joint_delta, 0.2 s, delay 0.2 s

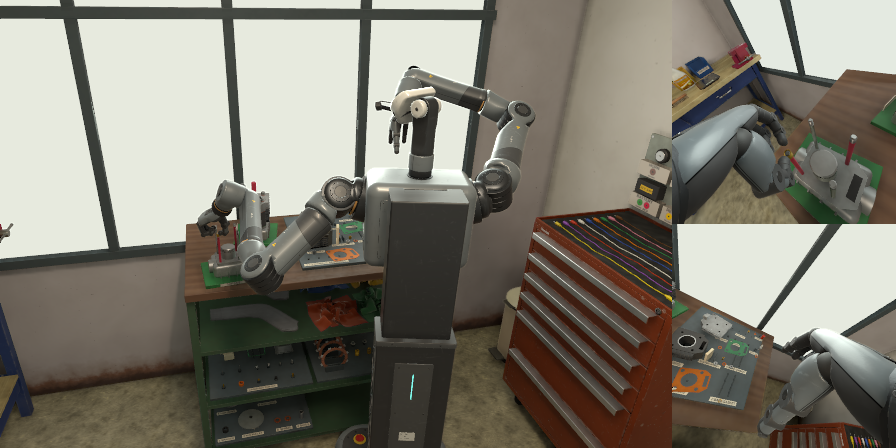R joints 112 52 -63 103 -93 98 -104, 436 34 466, 0 0 -100, 100 0 0, 96, tips 17 -13 122, 29 106 123, 6 107 125, -18 107 121. L joints -42 41 44 128 35 -79 72, 287 633 179, 25 -11 -96, -19 -98 6, 6, tips 17 -30 107, 25 -63 109, 6 -44 75, -13 -40 66. Torso joints 725. Camera -1241 194 957, 90 2 -43, 3 -100 2

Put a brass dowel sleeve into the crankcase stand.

L502483506498513518492501t500500501i500500500m500500500r500500500
